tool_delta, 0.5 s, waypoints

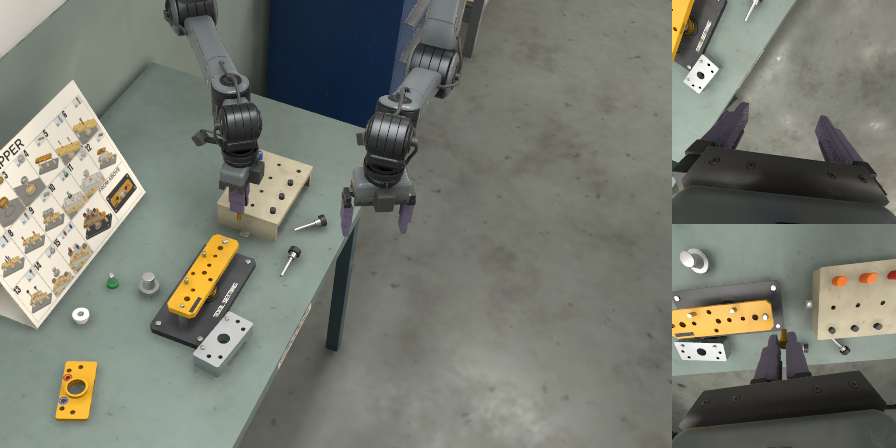R -84 1299 1306, 0 100 0, 28 -1 96, 12. L 168 1168 1139, 0 100 0, 99 0 15, 94. Base. Camera 1461, 6 72 70, 100 -8 0

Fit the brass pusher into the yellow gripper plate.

R525380517501500510488 L500500500 B500500500
